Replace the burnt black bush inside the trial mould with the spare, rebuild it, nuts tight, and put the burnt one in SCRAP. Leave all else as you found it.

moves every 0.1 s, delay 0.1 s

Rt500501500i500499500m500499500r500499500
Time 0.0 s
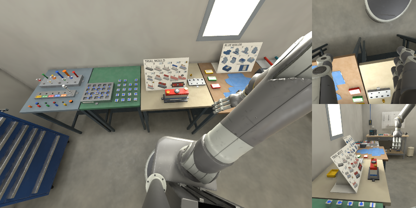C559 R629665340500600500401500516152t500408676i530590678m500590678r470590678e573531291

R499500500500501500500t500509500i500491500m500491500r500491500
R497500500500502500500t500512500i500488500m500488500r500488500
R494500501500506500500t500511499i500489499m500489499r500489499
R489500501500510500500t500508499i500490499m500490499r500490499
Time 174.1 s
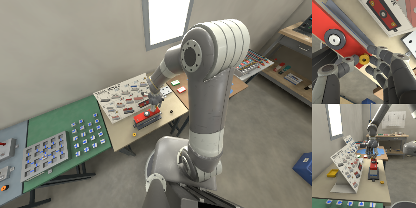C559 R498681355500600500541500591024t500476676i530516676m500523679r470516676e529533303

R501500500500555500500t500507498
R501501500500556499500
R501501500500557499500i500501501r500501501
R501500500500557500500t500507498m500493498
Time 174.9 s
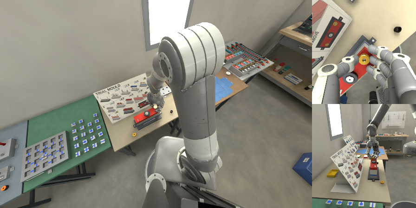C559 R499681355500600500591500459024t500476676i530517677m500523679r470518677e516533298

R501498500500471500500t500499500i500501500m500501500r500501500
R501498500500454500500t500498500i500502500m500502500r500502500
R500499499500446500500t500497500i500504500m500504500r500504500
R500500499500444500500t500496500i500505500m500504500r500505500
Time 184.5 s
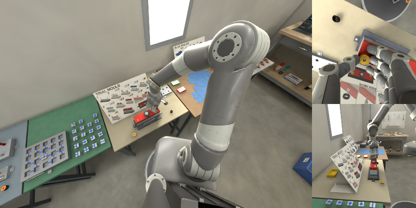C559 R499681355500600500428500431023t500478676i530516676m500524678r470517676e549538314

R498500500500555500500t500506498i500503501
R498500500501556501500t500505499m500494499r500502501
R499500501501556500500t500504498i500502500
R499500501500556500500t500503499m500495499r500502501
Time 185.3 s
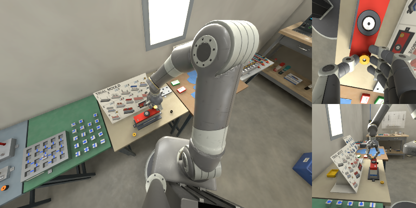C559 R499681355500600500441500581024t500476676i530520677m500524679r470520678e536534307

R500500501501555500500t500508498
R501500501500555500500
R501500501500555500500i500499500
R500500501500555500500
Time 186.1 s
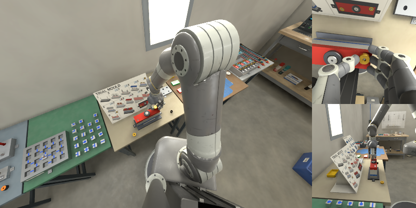C559 R498681355500600500589500546024t500477676i530518677m500524679r470519677e523533301

R501500501500558500500m500494498
R501500500500558500500t500508498i500499500m500492498
R501501500500544499500t500509497r500499500
R501500499500520499500t500510497m500491498r500498500
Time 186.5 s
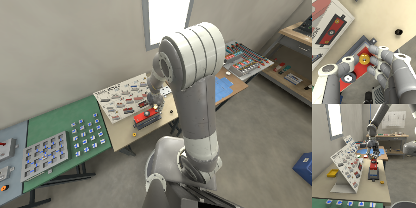C559 R498681355500600500592500461025t500476676i530519677m500524679r470520677e516533298

R501500500t500509497
Rt500507498
Rt500506498m500493498r500501500
R501500499500496500500t500503499m500497499r500501500
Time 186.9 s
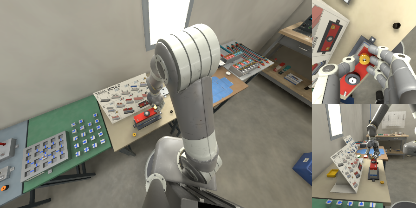C559 R498681355500600500588500452024t500477676i530518677m500524679r470518677e514534297

R501500499500489500500t500501500m500499500
R501499500500480500500t500499500i500502500m500501500r500501500
R501498500500471500500t500498500i500503500m500503500r500503500
R501499499500464500500t500497499i500505500m500504499r500504500
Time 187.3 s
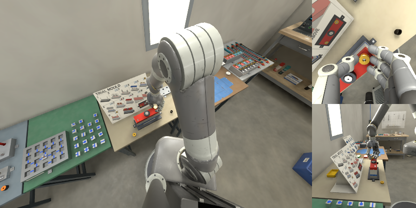C559 R498681355500600500596500473027t500475677i530519677m500525679r470519677e516533297

R500500499500458500500t500493499i500509500m500506499r500508500
R500500500500458500500t500493499i500508501m500504500r500507501
R500500500500464500500t500495500i500506501m500502500r500506501
R500501500499471500500t500498500i500503501
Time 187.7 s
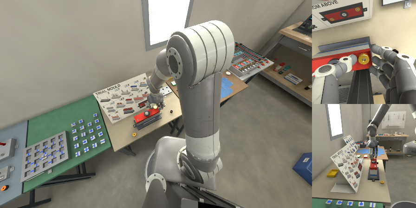C559 R499681355500600501594499534038t500469676i530527678m500530678r470527677e520533299

R500501500499478500500i500502500
R500501500500487500500t500505500i500495500m500494499r500496500
R500500500500495500500i500495500
R500500500500499501500t500505500m500494500
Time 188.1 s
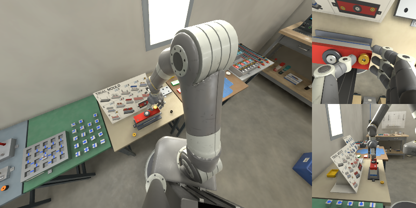C559 R498681355501600500580500560035t500469676i530527678m500528678r470527678e523533301

Rt500505500i500495500m500495500r500496500
R501500500500500500500t500505500m500496500r500496500
Rt500503499i500499499m500499499r500499500
Rt500509497i500497499m500496499r500497499
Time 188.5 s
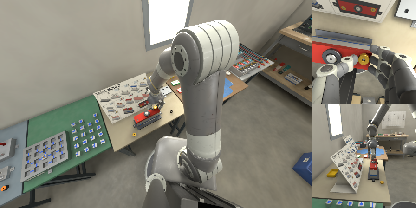C559 R499681355500600500580500560027t500473676i530521678m500524678r470522678e523533301

Rt500516494i500494498m500492497r500494498
R500500500500504500500t500518493i500492498m500490497r500493498
R501499500500510500500t500518493i500492498m500489497r500493498
R502499501500519500500m500487497
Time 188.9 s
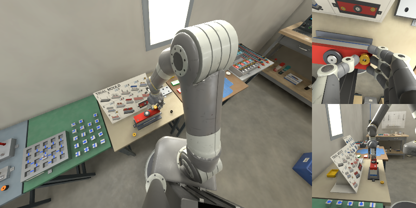C559 R498681355500600500583500556024t500477675i530516676m500524678r470517676e523533301

R502499501500532500500t500516494m500486496r500497499
R502499501500540500500t500515495r500499500
R501499502501543500500t500514495m500487496
R502500502500537500500t500511497i500501501m500488497r500501501e494501497
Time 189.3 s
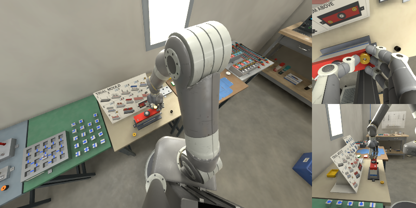C559 R498681355500600500599500510022t500478675i530512675m500524678r470514675e520533300

R502500501500525500500t500508498i500502501m500491498r500502501
R502500502500514500500t500506498i500503501r500503501
R502500501500507500500t500505498i500503501m500492498r500503501
Rt500504499i500504501m500493498r500504501
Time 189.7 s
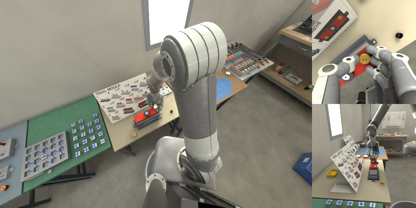C559 R498681355500600500598500478024t500477675i530514676m500524679r470516676e517533298

Rt500503499m500494498
Rm500493498
R501500501500504500500t500505498m500492497
R501500501500511500500t500506498i500499500r500499500
R501500501500516500500t500508498m500491497
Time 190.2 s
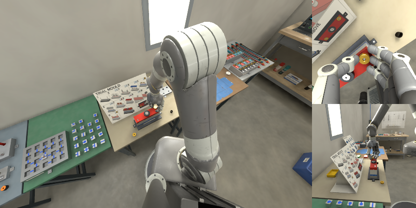C559 R498681355500600500597500475024t500476676i530517677m500524679r470519677e517533298

R501500500500518500500t500509497
R501500500500514500500i500499499m500490497r500499499
Rr500499500
Ri500499500
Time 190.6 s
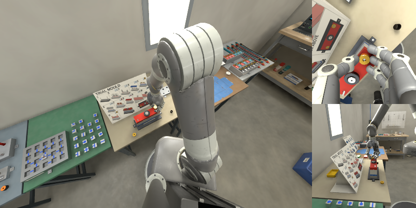C559 R498681355500600500589500454025t500476676i530516677m500524679r470518677e515533297

R501500499500501500500
hold
hold
Rt500504499m500495499
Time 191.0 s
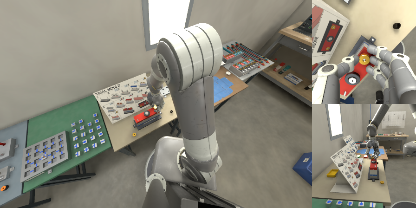C559 R498681355500600500588500452025t500476676i530515677m500524679r470517677e515533297

Rt500499500m500499500
Rt500498500i500502500m500502500r500502500
Rt500497500i500504500m500503500r500503500
Rt500497500i500505500m500504500r500505500
Rt500493500i500512501m500508500r500510501
Rt500492500i500512501m500505500r500511501
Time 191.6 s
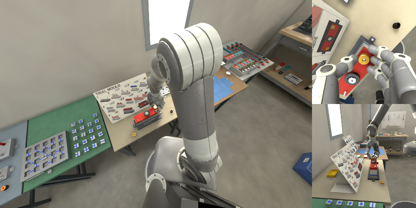C559 R499681355500600500588500452032t500472676i530519677m500528679r470520677e515533297

Rt500495500i500510501m500503499r500509501
hold
hold
R500495500i500502500r500502500
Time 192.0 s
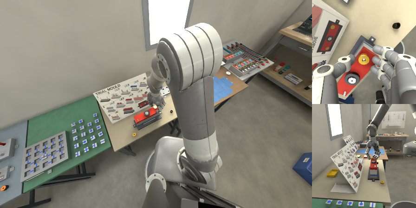C559 R499681355500600500588500452042t500466676i530530678m500531678r470530678e515533297

R500488500
R499484498500496500500
R496485495500490500500
R491489490500479500500
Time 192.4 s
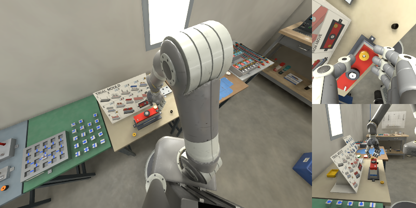C559 R498676355500600500590500457042t500466676i530531678m500532678r470532678e517531294

R485495484500464500500
R481499479500454499500
R479500477500450499500
R478500475500448500500
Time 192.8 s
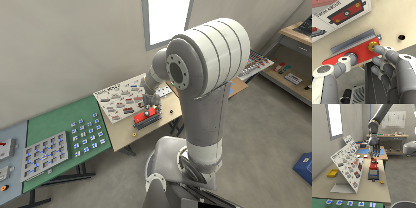C559 R491674347500600501599499514042t500466676i530532678m500532678r470532678e520529290

R478500475499448500500
R479500475499448500500
R478500476499448500500
R478500476500448501500
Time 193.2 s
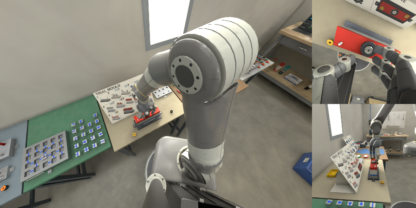C559 R481674336501600500558499582042t500466676i530532678m500532678r470532678e521528288

R478500476500448501500
R479500476499448500500
R479500476499448500500
R478501476500448500500
